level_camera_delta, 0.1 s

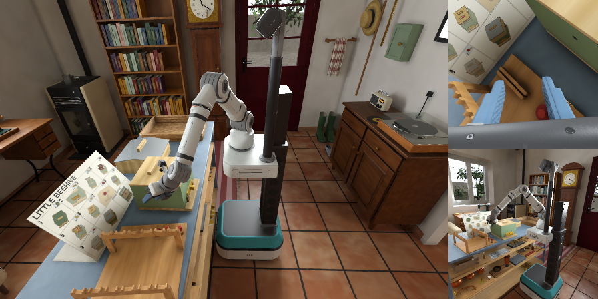R -331 647 623, -67 73 12, 59 42 69, 45. Base. Camera 1647, -2 55 84, 100 4 0

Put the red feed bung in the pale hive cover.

R503519482521472509500
